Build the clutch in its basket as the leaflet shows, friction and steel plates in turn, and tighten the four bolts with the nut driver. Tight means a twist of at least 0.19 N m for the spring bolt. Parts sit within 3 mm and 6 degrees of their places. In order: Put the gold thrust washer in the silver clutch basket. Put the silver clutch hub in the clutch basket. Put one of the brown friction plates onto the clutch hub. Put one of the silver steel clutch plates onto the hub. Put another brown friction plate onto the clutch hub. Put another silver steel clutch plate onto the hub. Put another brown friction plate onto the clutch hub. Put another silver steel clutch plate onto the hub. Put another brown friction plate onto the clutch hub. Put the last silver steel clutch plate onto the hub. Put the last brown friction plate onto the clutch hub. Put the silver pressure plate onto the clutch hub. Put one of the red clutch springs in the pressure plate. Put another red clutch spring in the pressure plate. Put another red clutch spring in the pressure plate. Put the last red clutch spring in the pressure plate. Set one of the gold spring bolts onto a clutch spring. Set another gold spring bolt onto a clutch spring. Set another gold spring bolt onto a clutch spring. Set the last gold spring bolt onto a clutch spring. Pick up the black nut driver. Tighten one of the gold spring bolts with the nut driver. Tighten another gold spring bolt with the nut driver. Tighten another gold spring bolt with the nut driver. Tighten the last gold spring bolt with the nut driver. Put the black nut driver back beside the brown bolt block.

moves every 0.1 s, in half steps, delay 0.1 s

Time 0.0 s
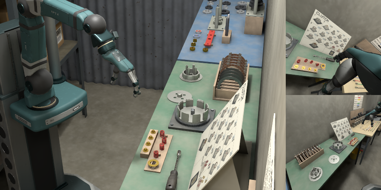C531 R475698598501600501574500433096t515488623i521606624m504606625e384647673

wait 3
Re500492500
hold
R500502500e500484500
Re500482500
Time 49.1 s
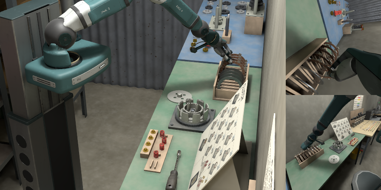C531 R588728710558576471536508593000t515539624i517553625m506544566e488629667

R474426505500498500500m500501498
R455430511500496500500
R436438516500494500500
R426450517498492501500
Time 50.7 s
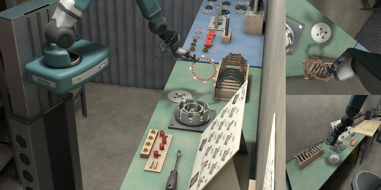C531 R545716683591539486480572567000t515540624i517553625m506545563e466595656

R439542390446454486500
R447546388452464485500
R462548396462476482500
R474544410472486483500
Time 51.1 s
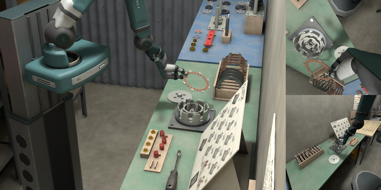C531 R532724663596526505473593526000t515540624i517553625m506545563e470596650

R485534432482494487500
R488524451488498489500
R494512473494500493500
hold
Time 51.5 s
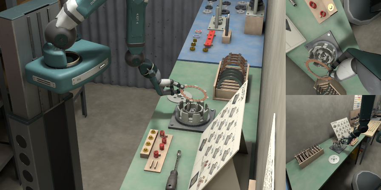C531 R528731649598517509483598510000t515540624i517553625m506545563e480605645

hold
hold
Rt502507498m500500499
R499500498
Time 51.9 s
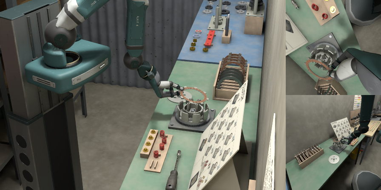C531 R528731648598516509483598509000t515540624i517553625m506545563e481605644

R499500498
R499502498
hold
hold
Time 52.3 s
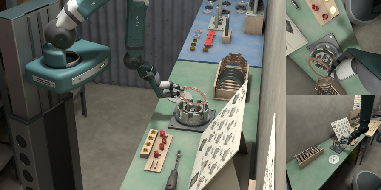C531 R528731648598516508483598509000t516539624i517552625m506545563e481605644

hold
R503514497501500502500
R506528498499502504500
R506532498
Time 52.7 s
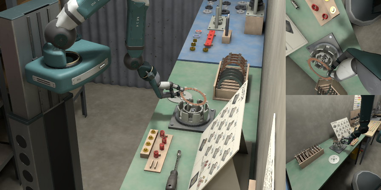C531 R528733647598517508482598509000t516539624i517552625m506545563e483608644

R502528499
R500524500
R500522500500500500500
R499518498
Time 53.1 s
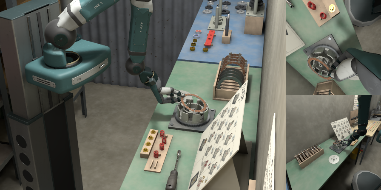C531 R529738647598518508481598509000t516539624i517552625m506545563e486612645

R499514498
R499508498
hold
R500500500
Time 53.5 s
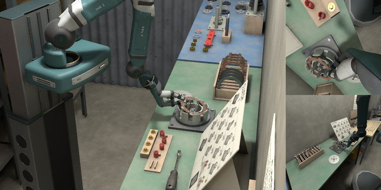C531 R529742647598519508481598509000t516539624i517552625m506545563e488615645

hold
hold
Rt500508497
hold
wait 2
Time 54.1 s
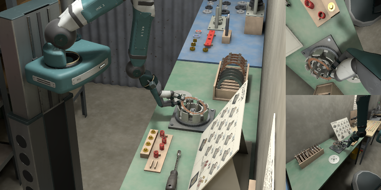C531 R529742647598518508481598509000t516539624i517552625m506545563e488615645

Rt500504499i501496498
Rt500500501i500499500
Rt500498500i500502500
Rt500496500i499504500
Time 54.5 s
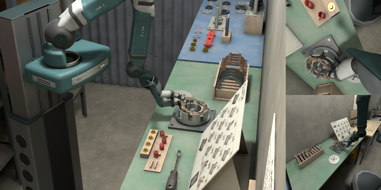C531 R529742647598518508481598509000t516538625i517553625m506545563e488615645

Rt500496499i499504499
hold
Rt500499500i500502500
hold
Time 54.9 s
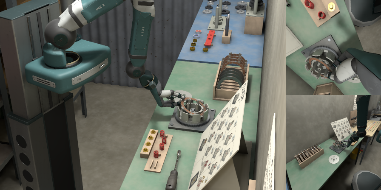C531 R529742647598518508481598509002t516534624i516557624m506545563e488615645

R496498501t500501500
R489496505500498500500
R480494510500496500500
R474492512500496500500
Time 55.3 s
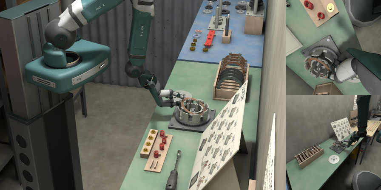C531 R527741648598518509481598509002t516534624i516558625m506545563e488615645

R474484512500496500500
R478476510500496500500i499502500m500500502
R485478506t500499500m500497504
R492488502i500502501m500500505
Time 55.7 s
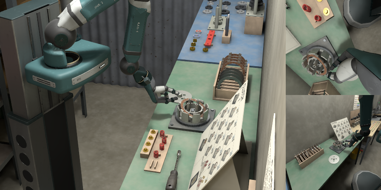C531 R522737650598519511480598509002t516534624i516559625m506544564e484611647

Rm500498505
Ri500501500m500500507
hold
Rm500501504
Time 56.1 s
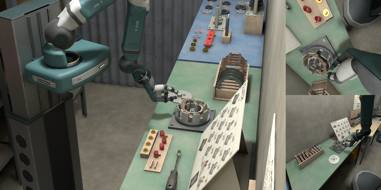C531 R522737650598519511480598509003t516534624i516561625m506543572e484610647

hold
R502500501504504501500
R502498501512512505500m500500501
R504494501521522508500
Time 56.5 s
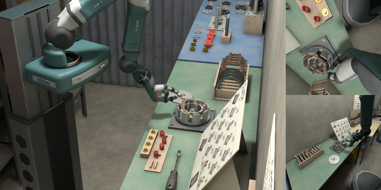C531 R522737650598519510480597511003t516534624i516561625m506544574e484610647

R504494501531534512500
R507492502538544516500
R511490503545554518500
R513488502547560520500
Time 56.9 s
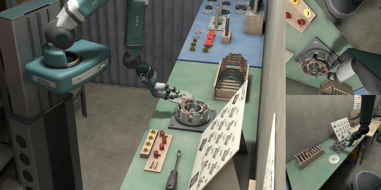C531 R523736650595529489477589539003t516534624i516561625m506543574e481606647

R513488501547564520500
R513488502547564520500
R513488502545566518500
R515488502543566519500
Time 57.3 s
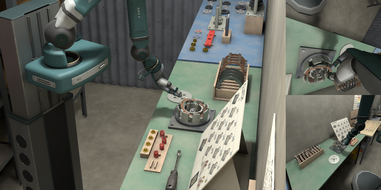C531 R526734649578550462492568573003t516534624i516561625m506543574e475600646

R516488499543568519500
R516488498540568518500
R514488498538566516500
R514490498533558513500
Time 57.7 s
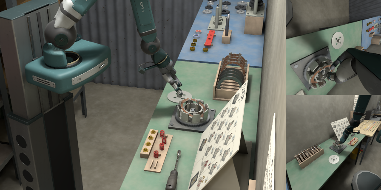C531 R528733648547572449525545586003t516534624i516561625m506543574e472597644

R510494497526548509500
R507508496519536507500
R506526498512522505500
R502538499505512503500
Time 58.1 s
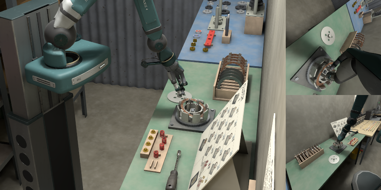C531 R529733647525583451549533581003t516534624i516561625m506543574e471596643

R500534500
R498524501
R498516501
R499510502
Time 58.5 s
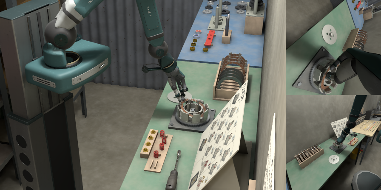C531 R529740647523584451551532580003t516534624i516561625m506543574e477601643

hold
R498490501
R498468501500500500500
R498454501
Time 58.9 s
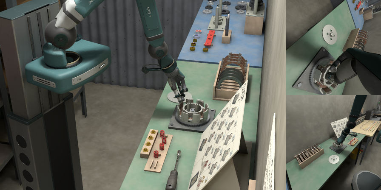C531 R529739648523584451551532580003t516534624i516561625m506543574e477601644

R500454500
R500466500
hold
hold
